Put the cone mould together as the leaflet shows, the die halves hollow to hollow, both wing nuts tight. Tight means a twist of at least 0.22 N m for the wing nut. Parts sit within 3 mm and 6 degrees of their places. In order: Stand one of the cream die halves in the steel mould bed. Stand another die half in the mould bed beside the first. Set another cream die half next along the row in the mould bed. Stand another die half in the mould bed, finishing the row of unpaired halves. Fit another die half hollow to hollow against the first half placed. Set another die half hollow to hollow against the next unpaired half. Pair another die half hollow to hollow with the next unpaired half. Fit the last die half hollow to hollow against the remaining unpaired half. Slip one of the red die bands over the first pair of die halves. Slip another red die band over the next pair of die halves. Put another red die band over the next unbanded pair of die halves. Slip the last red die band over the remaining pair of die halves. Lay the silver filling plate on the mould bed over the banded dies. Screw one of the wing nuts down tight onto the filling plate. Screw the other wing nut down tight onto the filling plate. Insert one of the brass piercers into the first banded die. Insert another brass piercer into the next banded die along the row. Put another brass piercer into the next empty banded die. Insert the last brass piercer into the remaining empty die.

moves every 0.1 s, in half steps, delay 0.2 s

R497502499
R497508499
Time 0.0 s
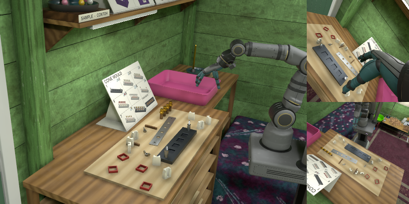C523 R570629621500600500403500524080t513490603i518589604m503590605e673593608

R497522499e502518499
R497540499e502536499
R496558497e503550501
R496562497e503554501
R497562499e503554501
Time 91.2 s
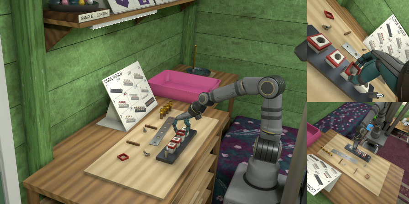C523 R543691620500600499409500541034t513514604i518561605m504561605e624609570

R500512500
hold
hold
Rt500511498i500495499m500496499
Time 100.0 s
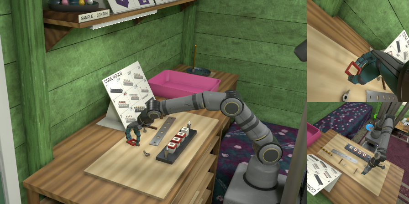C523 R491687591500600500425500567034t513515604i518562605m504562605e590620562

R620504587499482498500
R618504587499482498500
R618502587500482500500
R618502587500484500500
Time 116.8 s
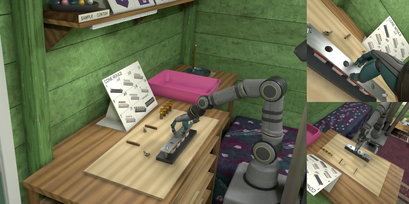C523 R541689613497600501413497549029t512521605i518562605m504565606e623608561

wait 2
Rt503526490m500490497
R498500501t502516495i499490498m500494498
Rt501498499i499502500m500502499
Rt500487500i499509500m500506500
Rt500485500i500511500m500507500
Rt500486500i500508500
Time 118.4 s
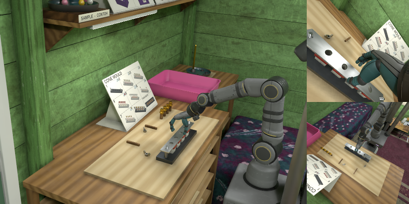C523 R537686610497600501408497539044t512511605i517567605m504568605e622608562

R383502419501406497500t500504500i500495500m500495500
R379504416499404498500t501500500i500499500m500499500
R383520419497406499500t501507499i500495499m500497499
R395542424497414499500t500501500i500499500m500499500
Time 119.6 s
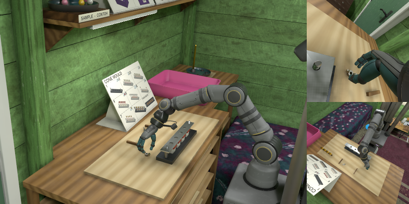C523 R503698587500600500415500447032t512517604i517561605m504562605e592622578

hold
R502508504500498500500
R503514505t500502500i500498500m500497500
R503522505t500505500i500496500m500495500
R502526504i500496500m500495500
R501526502t500504500i500496500m500495500
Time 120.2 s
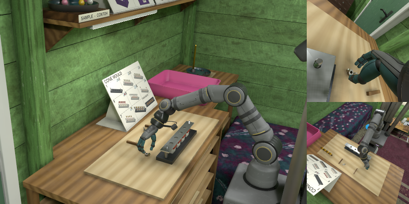C523 R503699587499600500415499447030t513517604i517560605m504561605e591623579

R500522500t500503500i500496500m500495500
R500516500t500503500i500496500m500495500
Rt500503500i500496500m500495500
Rt500503500i500496500m500495500
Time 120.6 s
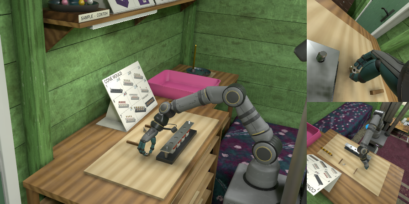C523 R503703588499600500415499447021t513522604i517556605m504555605e591624580

Rt500504500i500496500m500495500
Rt500504500i500496500m500494500
Rt500499500m500499499
Rt500504499i500498499m500499499
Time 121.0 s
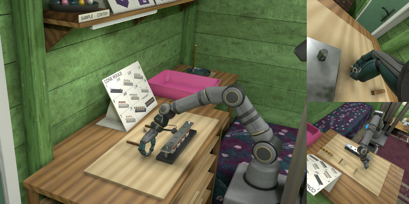C523 R503703587499600500416499447013t513525604i517552605m504550606e590624580

R500498500t501509497i500496498m500498498
R498472501t501513497i500495498m500497499
R502440499t501511497
R517410494500508500500i500494498m500496498
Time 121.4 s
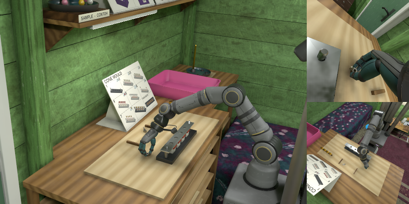C523 R503703587499600500416500447012t513525604i518550605m504549605e591624580

R539398488499520498500t500508498i499494498
R573418476501538497500t500506498i499496498m500496498
R599452466499552498500t500507498i499495499
R602482464500552500500t500509498
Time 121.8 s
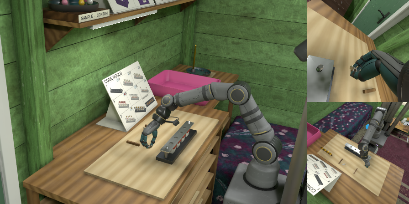C523 R507688586500600500412500452010t513526604i518550605m503549605e600616573

R585496470500544500500t500510497i500494498
R552502484500528500500
hold
R506504499
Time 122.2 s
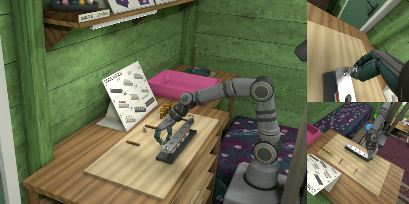C523 R523684580499600500402499480010t513526604i517550605m503549605e617609562

Rt500508498i500495499
Rt500506498i500496499
hold
hold
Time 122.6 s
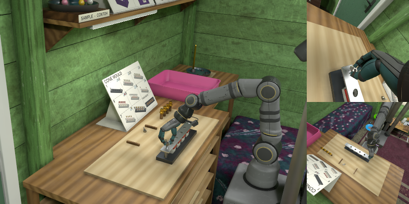C523 R525684580499600500401499483010t513526604i518550605m503549605e618609561

Rt500507498m500497499
R499504498499500498500
R499508498
R499512498
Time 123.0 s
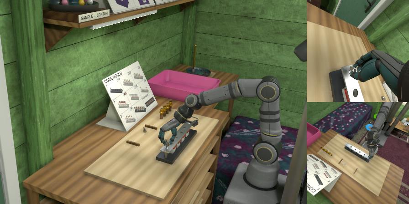C523 R525684580500600500401500483011t513526604i518550605m503549605e618609562

R500514500
R500516500
R500516500
R500516500
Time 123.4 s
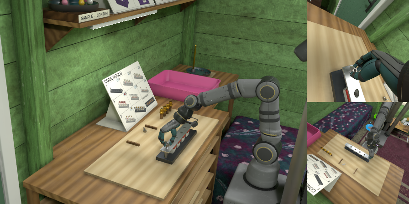C523 R525685579500600500401500483011t513526604i518550605m503549605e618609562

R501512502
hold
hold
hold
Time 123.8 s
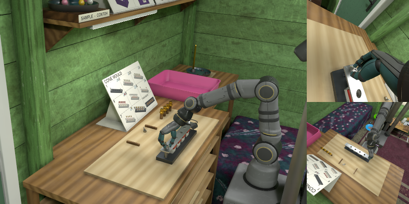C523 R525687579500600500401500483010t513526604i518550605m503549605e617609562

R500502500499526498500t501508498i499495498
R501504502499552498500
R501504502502570499500m501496498
R501502502502574499500t501509498i499494498m501495498
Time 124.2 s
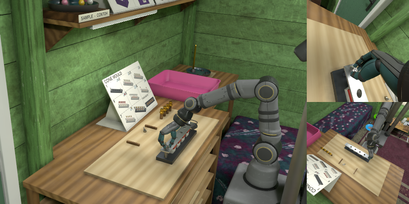C523 R525688580501600500401501486010t513526604i518550605m503549605e617609562

R499502503501576502500m501494498
R499502503501578502500
R499502503501578502500
R499502503503588501500
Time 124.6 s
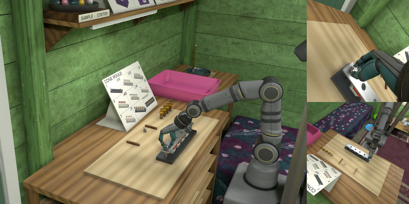C523 R525688580501600499406501533010t512527604i517550605m503549606e619608559

R499502503503606501500
R499502503503608501500t501505499i500496499m500497499
R501502502503576501500t500501500i500499500m500499500
R501502502503538501500t500499500i500501500m500501500
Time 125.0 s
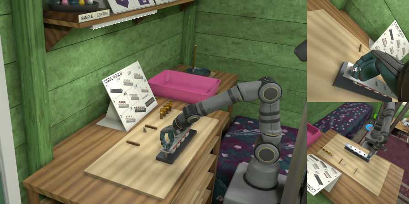C523 R524688580501600499430502572010t512527604i517550605m504549606e616609559

Rt500499500i500502500m500502500
Rt500498500i500503500m500502500
Rt501498500i500503500m500503500
Rt501493500i500508500m500509500
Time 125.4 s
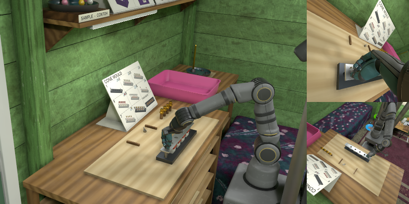C523 R524687580500600500458500591013t512525605i518552605m503551606e610610560

Rt501488500i500512500m500514499
Ri500512500m500513499
hold
hold
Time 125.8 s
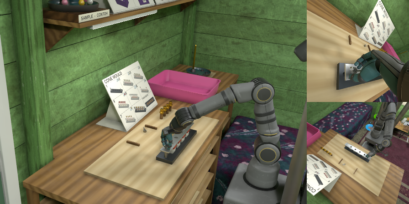C523 R524688580500600500458500591036t513515605i518563605m503563605e610610560

hold
Rt500499500
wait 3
R496500511
R492498520
R481498516500496500500
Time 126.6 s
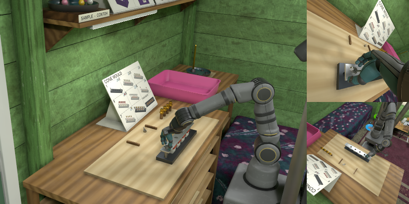C523 R524688580500600500458500591043t513512605i518567605m503567605e610610560

R472500507500490500500
R467502505500486500500
R468502511500486500500
R475502521500486500500
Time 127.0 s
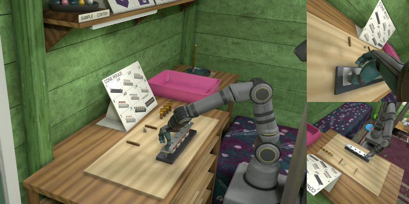C523 R522687582500600500456500590043t513512605i518567605m503567605e608611561

R481502529500486500500
R492504533501486502500t502504500
R503502534501486502500t502506500
R516502528500486500500
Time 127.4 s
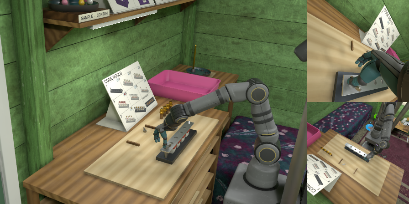C523 R517687585501600500447500585047t512507605i518567605m503567605e606612562

R527504523500486500500t498507499
R530504512500486500500t497506499
R534504501500486500500t495505499
R532504489500486500500t494502500
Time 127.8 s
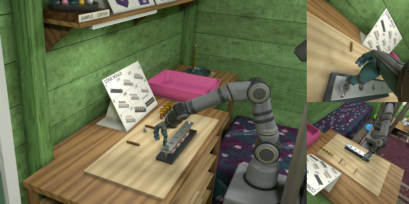C523 R519687589500600500441500580042t517512604i518567605m503567605e610610562

R526504476499486498500t494499500
R516504468499486498500t495496500
R505504464500486500500t496494500
R493504463498486501500t498493501
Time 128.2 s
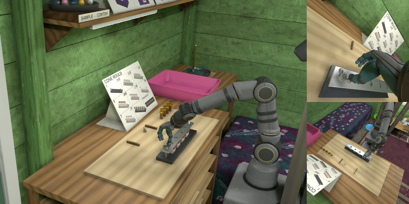C523 R524687587500600500434500575036t512518604i518567605m503567605e615609560

R482504467498486501500t500493501
R471502476500486500500t502493501
R464502486500486500500t504494501
R463502498500486500500
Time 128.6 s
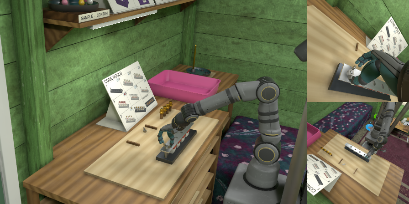C523 R523687582500600500429500570040t508514604i518567605m503567605e615609560

R466502508500486500500t506499500
R471504518500486500500t507502500
R479504526500486500500t507505500
R491502531500486500500t506507500
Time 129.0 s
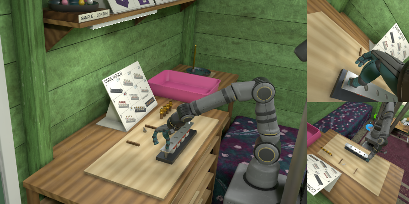C523 R517687581501600500422500563049t509505604i518567605m503567605e610610562

R503502534500488500500t503509500
R515502531500488500500t500510500
R524504526500486500500t496510500
R531504514501486502500t494507500
